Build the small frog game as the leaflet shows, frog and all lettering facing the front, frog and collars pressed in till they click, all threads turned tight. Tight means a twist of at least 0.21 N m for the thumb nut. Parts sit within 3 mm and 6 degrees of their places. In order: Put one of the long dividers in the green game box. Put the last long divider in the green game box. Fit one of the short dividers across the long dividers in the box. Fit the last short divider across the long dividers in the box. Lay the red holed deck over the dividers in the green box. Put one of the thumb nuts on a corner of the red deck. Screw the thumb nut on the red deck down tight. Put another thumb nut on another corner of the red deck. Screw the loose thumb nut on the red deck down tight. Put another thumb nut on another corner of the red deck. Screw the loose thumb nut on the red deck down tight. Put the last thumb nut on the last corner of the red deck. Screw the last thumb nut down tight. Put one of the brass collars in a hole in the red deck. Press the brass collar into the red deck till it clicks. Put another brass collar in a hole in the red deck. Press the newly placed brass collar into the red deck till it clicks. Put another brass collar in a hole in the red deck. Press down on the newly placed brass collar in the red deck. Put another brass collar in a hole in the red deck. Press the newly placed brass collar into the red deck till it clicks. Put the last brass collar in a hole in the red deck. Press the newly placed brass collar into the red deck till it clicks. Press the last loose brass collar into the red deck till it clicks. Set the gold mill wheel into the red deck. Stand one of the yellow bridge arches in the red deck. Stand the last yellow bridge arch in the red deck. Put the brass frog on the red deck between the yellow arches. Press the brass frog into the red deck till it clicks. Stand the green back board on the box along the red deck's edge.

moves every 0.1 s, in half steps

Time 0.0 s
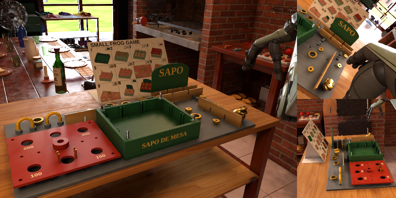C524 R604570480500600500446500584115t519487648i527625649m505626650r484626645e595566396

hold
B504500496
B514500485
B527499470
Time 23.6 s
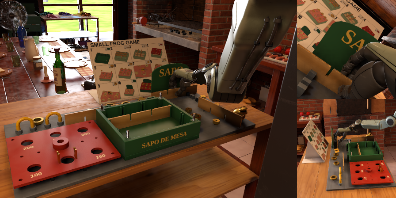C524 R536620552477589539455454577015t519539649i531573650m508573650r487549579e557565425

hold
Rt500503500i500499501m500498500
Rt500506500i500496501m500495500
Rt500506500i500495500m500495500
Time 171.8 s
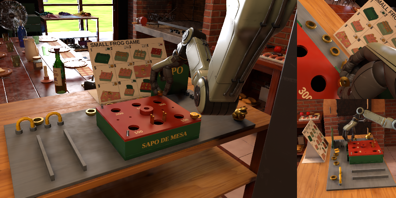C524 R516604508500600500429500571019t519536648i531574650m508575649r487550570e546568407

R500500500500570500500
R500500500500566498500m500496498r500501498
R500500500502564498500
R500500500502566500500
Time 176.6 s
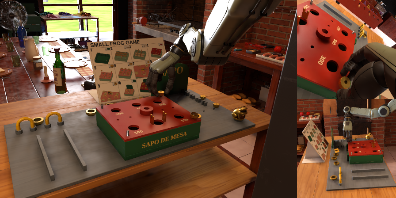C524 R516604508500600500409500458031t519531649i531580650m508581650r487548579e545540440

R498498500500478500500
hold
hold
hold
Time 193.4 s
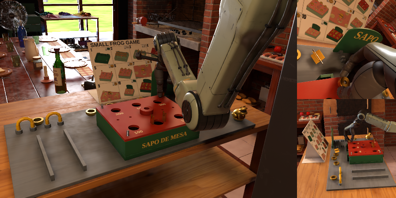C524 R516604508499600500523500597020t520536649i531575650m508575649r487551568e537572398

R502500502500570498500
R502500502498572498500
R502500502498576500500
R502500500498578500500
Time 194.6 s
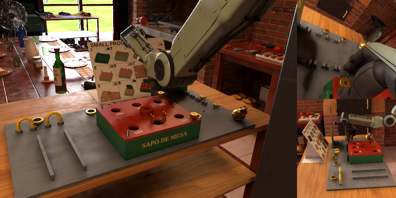C524 R515604508501600501600499509020t519536649i530574649m508575649r487551568e520553422

Rt501512497i500497499m500496498r500501500
Rt500505499i500499500m500498500
R502500498498494500500t500499500i500501500m500501500r500499500
R502500498498470500500r500499500
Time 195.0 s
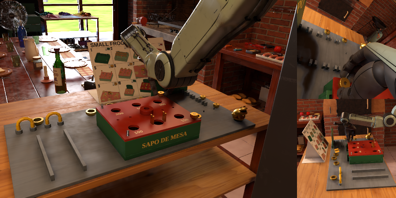C524 R516604508501600501599499514022t519534649i531575649m508576650r487551568e520554422

R502500498498442502500i500501500m500501500
R502502498500426502500t500500499i500502500m500501500
R502502496500422500500t500499500i500503500m500503500
R501502496500420500500t499498500i500503500m500504500
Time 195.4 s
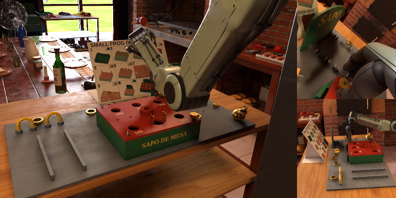C524 R516604508500600500577500564027t519532649i531577649m508578650r487550568e526564409

R500502498500422500500t499498500
R500502500500426500500t500499500r500499503
R500502500500428500500i500502500r500499506
R500502498500428502500t500501500r500500508
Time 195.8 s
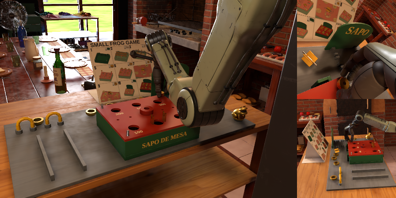C524 R516604508501600500531500595030t519531649i531579649m508580650r487549572e534571400

R500502498500430502500r500499507
R500502498500432502500r500499506
R500502500500434502500m500501500
R500502500500434502500
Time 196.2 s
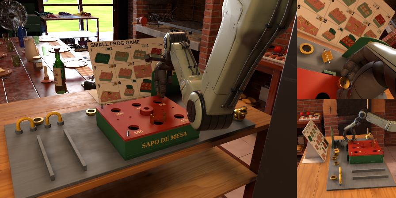C524 R516604508501600500480500598030t519531649i531580649m508581650r487548579e540573398

R500500500500432502500
R500500500500432502500
R502500500500430502500
R502502500498428502500
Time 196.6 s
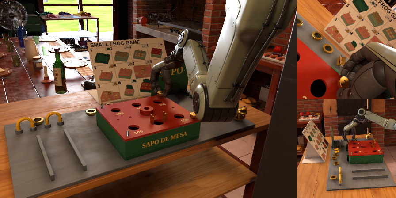C524 R516604508501600501434500575030t519531649i531580649m508581650r487548579e545570404

R500500500498426502500
R498500500498422502500
R500498500500422502500
R500498500500422502500
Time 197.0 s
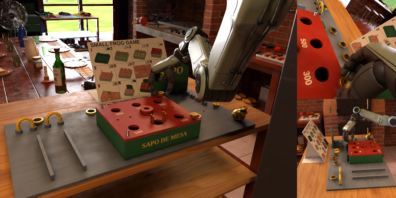C524 R516605508501600501406500533030t519531649i531580649m508581650r487548579e547562418

R500498500498424502500
R500498500498428502500
R500498500498436500500
R498498500498446500500
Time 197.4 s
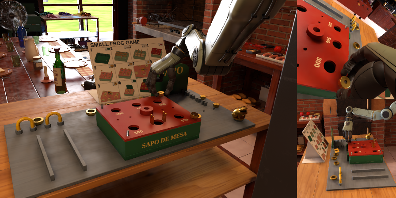C524 R516605508500600501403500474030t519531649i531580649m508581650r487548579e547548433

R498498498500450500500
R500498498500454500500
R500496500498472500500
hold
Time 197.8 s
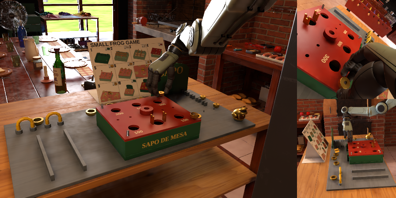C524 R516604508500600500414500449030t519531649i531580649m508581650r487548579e544535443

R500500500500500500500
hold
Rt500503500i500500501m500498500
R500500500500502500500t500506500i500497501m500495500
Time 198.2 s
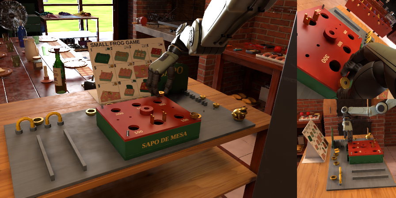C524 R516604508500600500414500449029t519532649i531580650m508581650r487548579e544535443

R500502500500504500500i500496500m500495500
R500502500500504500500t500501500i500494500m500495500
R500500498500504500500i500494500m500499500
R500500498500504500500t500503499i500499499
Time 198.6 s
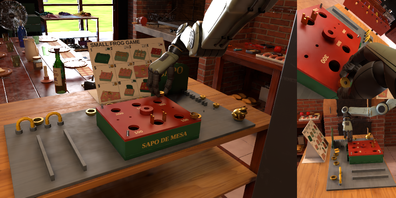C524 R516604508500600500412500452023t519534649i531575651m508577650r487548579e544537442

R500502500500508500500t501509498i499499499m500497499r500500499
R500500502500526500500t502513497i499498499m500495498r500500496
R500500500500544500500t501511497
R500500498500552500500i499495499r500500496
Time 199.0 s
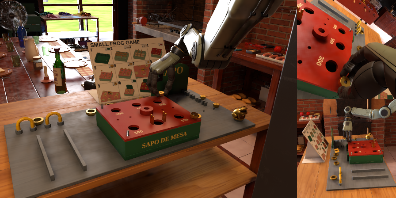C524 R516605508500600500403500475020t519537648i531576650m509576650r487549576e546544437

R498500498500556500500t501511497i499494498m499494498r500500497
R500500500502564500500t502512497r500500497
R500500500502572500500t503513497r500501497
R500500500500574500500r500501497
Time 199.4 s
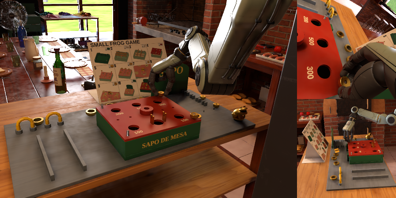C524 R516605508501600500403501526019t519537648i531576650m508576650r487549572e548558422

R500500500500576502500r500501497
R498500500502578500500t502512497r500501497
R498500500502574500500
R498500500502570500500
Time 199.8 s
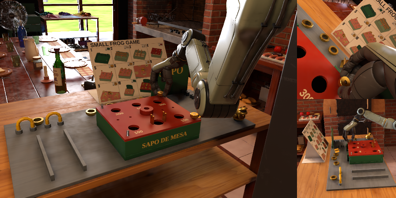C524 R516605508500600500433500574019t519537649i531576650m508575650r487550568e546568407

R500500502500570500500r500501499
R500500502500568500500
R500500502500566498500
R500500502500566498500
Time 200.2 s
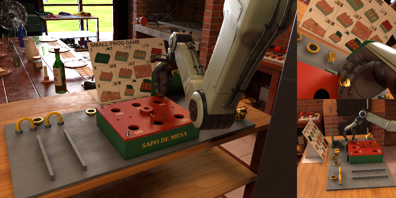C524 R516605508499600500480500598019t519537649i531576650m508575650r487551568e542572399

R500500502500566498500
R500500502500564498500
R502500502500564498500
R502500502500568500500
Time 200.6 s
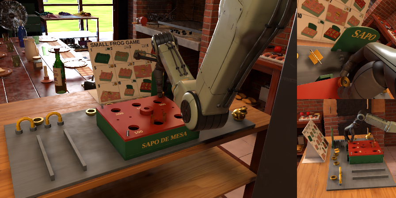C524 R516605508499600501529500596019t519537649i531576650m508575650r487551568e537572398

R502500502498572500500
R502500502498572498500
R502500502498576498500
R502500502498578498500
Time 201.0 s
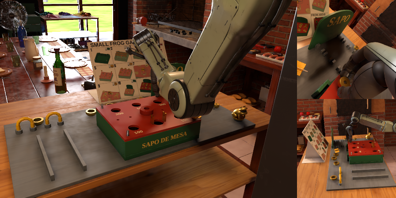C524 R515605508499600501576500564019t519537649i531575650m508574650r487551568e529567405

R502500502498578498500
R504500502498578500500
R504500501496576499500
R504498501496552499500
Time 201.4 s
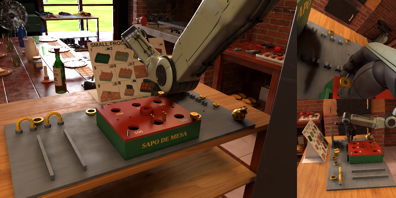C524 R515605508500600501599500514019t518536649i531575649m508574650r487551568e521556419

hold
R504498499498504500500
hold
Rt503511497m500497498
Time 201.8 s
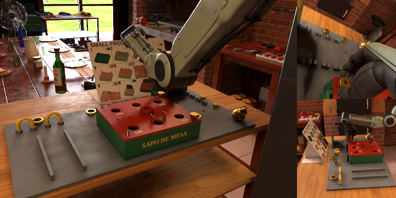C524 R515605508500600502600500509019t518536649i530575649m508574650r487551568e520554422

R504500501498498500500t501505499i500498500m500499500
R504500501498494500500t499500500i500501500m500501500
R502500498498472500500t500499500
R502500498498442500500i500501500m500501500
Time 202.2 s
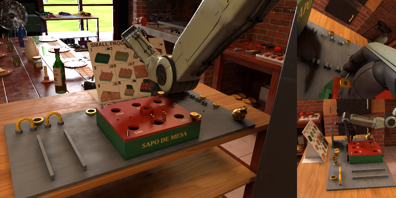C524 R516605508500600501597500525023t518533649i531576649m508576650r487551568e521556419

R502500498498426500500i500502500m500501500
R502502498498422500500t500499500i500503500m500503500
R502502498500422500500t500497499i500504500m500504500
R502502498500422500500i500502500
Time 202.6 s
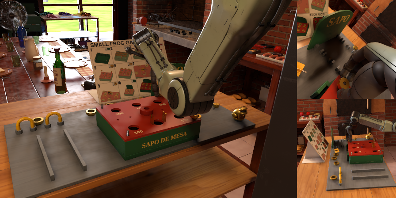C524 R516604508500600500572500569028t518532649i531579650m508578650r487551568e529567406

R500502498500424500500
R500502498500428500500m500501500r500499504
R500502498500430500500t501501500i500501500r500499506
R500502500500432502500r500499506
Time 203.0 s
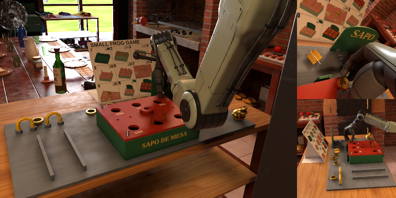C524 R516604508501600500524500597031t518530648i531579650m508580650r487550571e536572398

R500502500500432502500r500499506
R500502500500432502500m501500500r500499506
R500502500500434502500r500499505
R502502500500434502500
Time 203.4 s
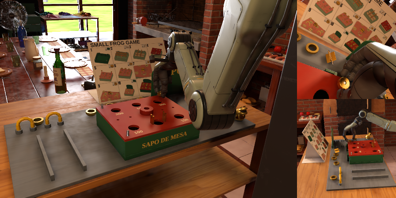C524 R516604508500600501468499595030t519531648i531580650m508580650r487549579e541572399

R502502500498432500500
R500502500498430500500
R500502500498428502500
R500500500498426502500
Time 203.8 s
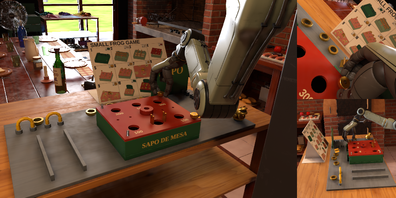C524 R516605508501600501429500570030t519531648i531580650m509580650r487549580e545569407

R500498500498422502500
R500500500498420502500
R500500500498422502500
R500498500498426502500
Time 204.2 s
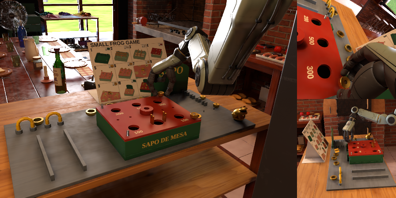C524 R516605508501600501401500511030t519531648i531580650m509580650r487549580e547559422

R500498500498428502500
R500498500498436500500
R500496500500446500500
R500498498500450500500
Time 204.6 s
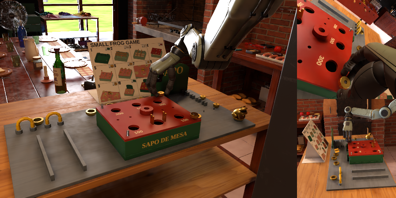C524 R516605508500600501406500465030t519531648i531580650m509580650r487549580e546545436

R500498498498454500500
R498498500498472500500
hold
hold
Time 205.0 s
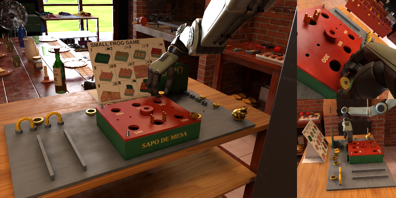C524 R516605508500600500414500449030t519531648i531580650m509580650r487549580e544535443

hold
R502500500500502500500t501503500i500498500m500497500
R502500500500504500500t501504500i500496500m500495500
R500500500500504500500
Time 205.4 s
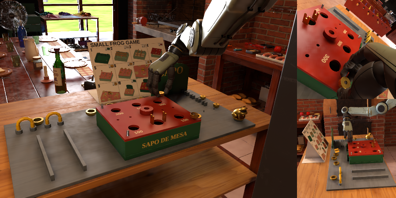C524 R516605508500600500413500451024t520534648i531578650m509577650r487549580e544536443

R500500500500504500500t500503500i500496500m500495500
R500500500500504500500t500503501i500496501m499500500
R500500500500508500500t500498500i500496500
R500502500500526500500t500502499i500500499m500497499
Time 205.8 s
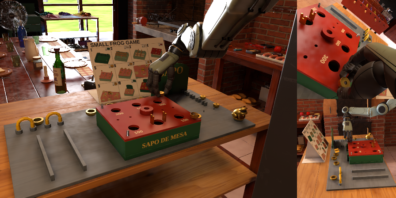C524 R516605508500600500411500454022t519535649i531575651m508577650r487549580e545538442

R500502500500544500500t501508497i499498498m500494498r500500497
R502500500500552500500t501512497i499496498m500493497r500500496
R500500500500556500500i499495499
R500500498502566500500m500493498r500500497
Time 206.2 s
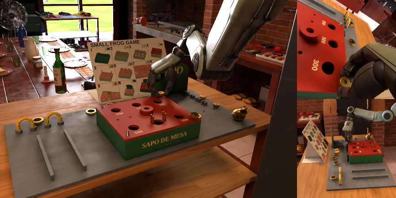C524 R516605508500600500400500497020t520536648i531575649m508575649r487549576e547551431

R500500498502572500500r500500497
R500500500500574500500r500500497
R500500500500574500500r500501497
R500500500502574500500r500501497
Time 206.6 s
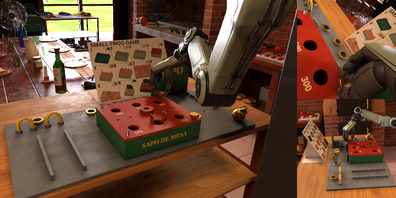C524 R516605508500600500415500552020t520536648i531575650m508575650r487549572e547564415

R500500500502574500500
R500500500500572500500r500501497
R500500500500570500500
R500500500500566500500
